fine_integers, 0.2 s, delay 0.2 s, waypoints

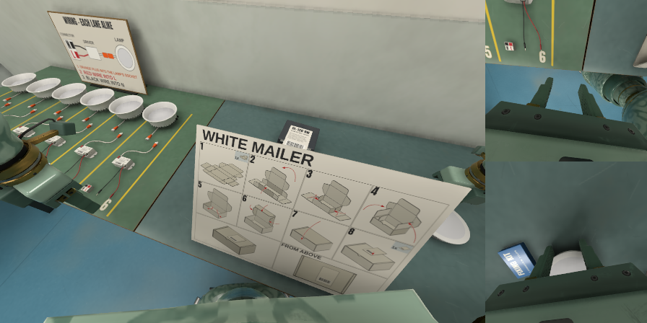R 353 -569 20, 5 -3 -100, -39 -92 1, 50. L 348 327 136, 0 0 -100, -50 -87 -1, 50. Base. Camera 181 -5 469, 60 -4 -80, -6 -100 0
35293,-56878,1993,30543,-6169,856,4983,34791,32694,13625,-30297,8144,-56,4990,0,0,0

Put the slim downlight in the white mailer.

31875,-55398,1852,30653,-6185,3,4980,34791,32724,13633,-30346,7943,-90,4990,14,-3,3
